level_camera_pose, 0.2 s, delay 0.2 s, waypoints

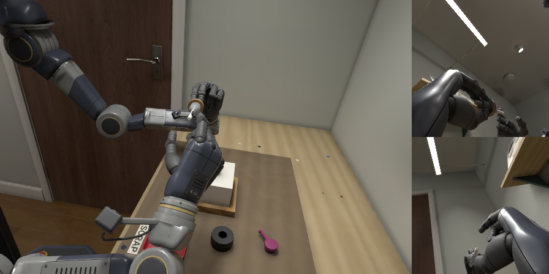R -21 219 417, -23 -18 96, 65 -76 1, 29, tips 15 17 124, 15 77 125, 6 43 74, -10 41 66, -21 39 60. L 0 237 568, -14 -14 -98, -2 99 -14, 10, tips 15 -33 124, 24 -58 126, 7 -58 125, -10 -42 57, -22 -42 52. Base. Camera 514, 4 49 87, 100 -8 0
R495555354477482596565424501029t500500500i500500500m500500500r500500500l500500500 L500559392486486402498599486010t500500500i500500500m500500500r500500500l500500500 B500500500

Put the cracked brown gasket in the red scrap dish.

R496556363477483596564424502029t500499500r500499500l500500499 L500559392486487402498599487000t503475491i498513495m499511495l500500499
